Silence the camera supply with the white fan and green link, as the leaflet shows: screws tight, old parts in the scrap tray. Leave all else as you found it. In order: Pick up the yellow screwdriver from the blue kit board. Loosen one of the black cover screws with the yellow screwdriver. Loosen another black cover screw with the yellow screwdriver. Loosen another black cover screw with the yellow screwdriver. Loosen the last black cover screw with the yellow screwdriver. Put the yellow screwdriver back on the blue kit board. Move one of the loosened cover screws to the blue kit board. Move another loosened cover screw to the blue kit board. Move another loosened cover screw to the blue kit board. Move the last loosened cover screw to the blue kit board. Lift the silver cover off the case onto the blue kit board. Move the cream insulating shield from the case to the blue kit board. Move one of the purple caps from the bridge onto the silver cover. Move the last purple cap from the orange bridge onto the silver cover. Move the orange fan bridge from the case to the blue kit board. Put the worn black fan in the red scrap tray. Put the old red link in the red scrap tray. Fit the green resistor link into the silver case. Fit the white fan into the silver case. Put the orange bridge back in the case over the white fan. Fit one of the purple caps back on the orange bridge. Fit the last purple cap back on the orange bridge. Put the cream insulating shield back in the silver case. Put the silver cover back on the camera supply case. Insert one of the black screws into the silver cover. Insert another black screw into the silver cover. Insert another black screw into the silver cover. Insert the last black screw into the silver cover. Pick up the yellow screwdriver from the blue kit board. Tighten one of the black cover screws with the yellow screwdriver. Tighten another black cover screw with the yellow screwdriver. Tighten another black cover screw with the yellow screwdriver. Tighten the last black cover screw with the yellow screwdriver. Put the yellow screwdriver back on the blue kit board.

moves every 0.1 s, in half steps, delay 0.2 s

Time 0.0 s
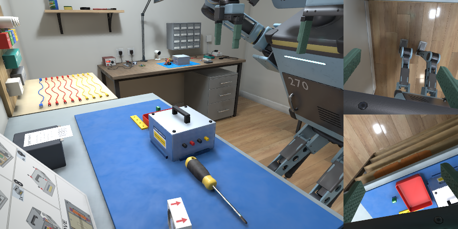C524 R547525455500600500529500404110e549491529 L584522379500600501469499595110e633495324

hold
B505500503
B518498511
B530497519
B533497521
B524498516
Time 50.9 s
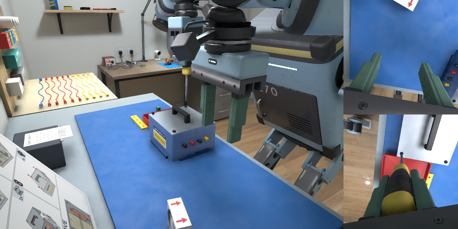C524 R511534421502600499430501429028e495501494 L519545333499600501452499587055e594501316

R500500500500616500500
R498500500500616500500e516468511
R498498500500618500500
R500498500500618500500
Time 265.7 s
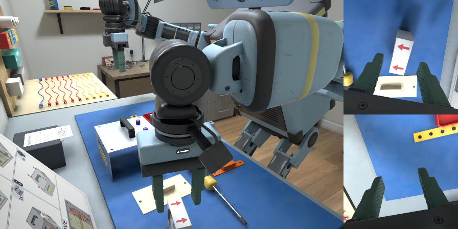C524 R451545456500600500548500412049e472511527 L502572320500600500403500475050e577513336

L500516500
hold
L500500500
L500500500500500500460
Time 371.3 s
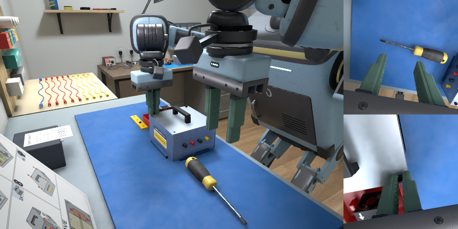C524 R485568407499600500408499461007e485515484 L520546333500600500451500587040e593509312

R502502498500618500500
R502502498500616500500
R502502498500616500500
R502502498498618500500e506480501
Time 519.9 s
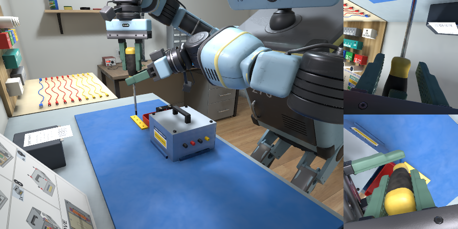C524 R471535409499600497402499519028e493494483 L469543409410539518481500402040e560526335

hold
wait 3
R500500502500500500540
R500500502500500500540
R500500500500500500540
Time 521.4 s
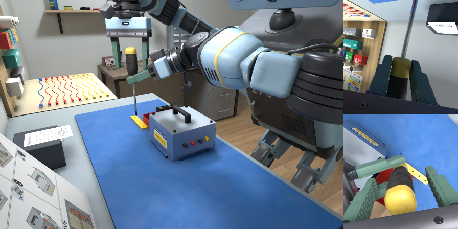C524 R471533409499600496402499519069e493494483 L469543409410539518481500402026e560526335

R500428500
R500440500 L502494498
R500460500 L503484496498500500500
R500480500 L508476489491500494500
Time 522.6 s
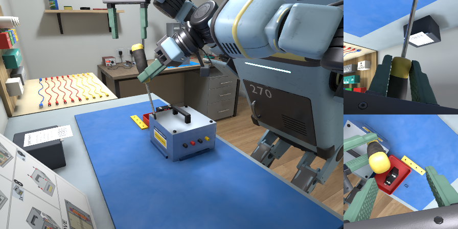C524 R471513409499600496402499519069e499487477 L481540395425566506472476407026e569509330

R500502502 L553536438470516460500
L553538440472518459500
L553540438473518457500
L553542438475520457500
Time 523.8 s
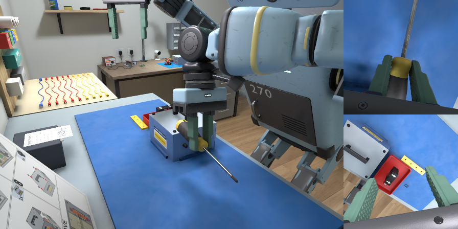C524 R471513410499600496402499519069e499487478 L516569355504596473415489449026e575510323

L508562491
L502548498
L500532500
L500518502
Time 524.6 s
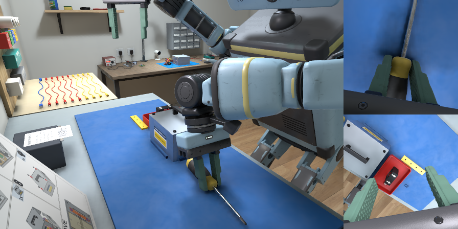C524 R471513410499600496402499519069e499487478 L521589350515594470411500455026e573521322

hold
L500500500
hold
L500498500
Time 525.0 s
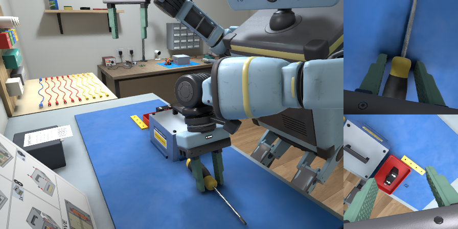C524 R471513410499600496402499519069e499487478 L521589350515594470411500455048e573521322

L500488500
L500472500
L500452500
L500434498e510460504
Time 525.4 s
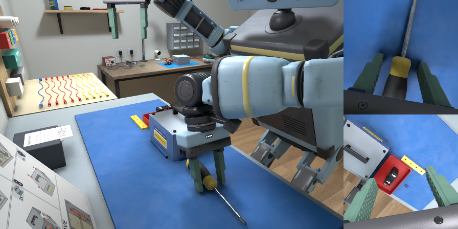C524 R471513410499600496402499519069e499487478 L521588350515594470411500455050e573520322

L500418498
L500410500
L500410500e511440516
L500416500e513436520
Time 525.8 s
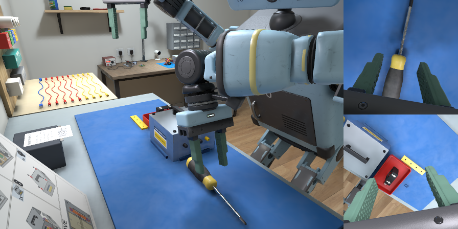C524 R471513410499600496402499519069e499487478 L521574350515594470411499455050e575513322

L500436500
L500462498
L500484498
hold
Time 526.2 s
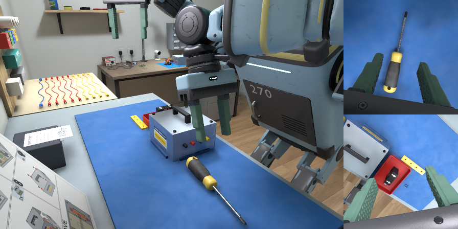C524 R471513410499600496402499519069e499487478 L521556350515594470411500455050e578501325

hold
hold
L500500500
hold
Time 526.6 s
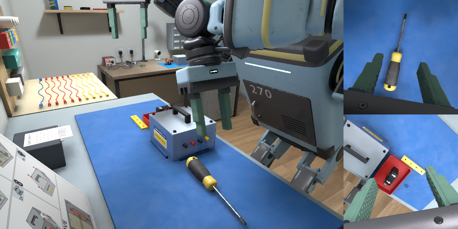C524 R471513410499600496402499519069e499487478 L521554350515594470411500455050e578501326

hold
hold
hold
hold
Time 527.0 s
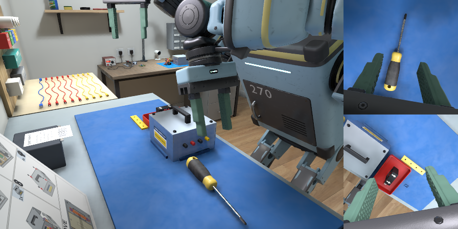C524 R471513410499600496402499519069e499487478 L521554350515594470411500455050e578501326

hold
hold
hold
hold
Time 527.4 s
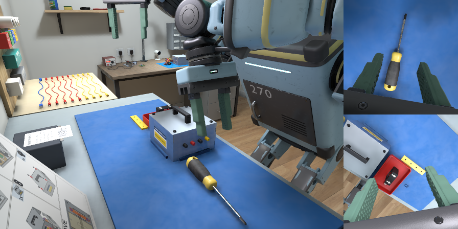C524 R471513410499600496402499519069e499487478 L521554350515594470411500455050e578501326

done
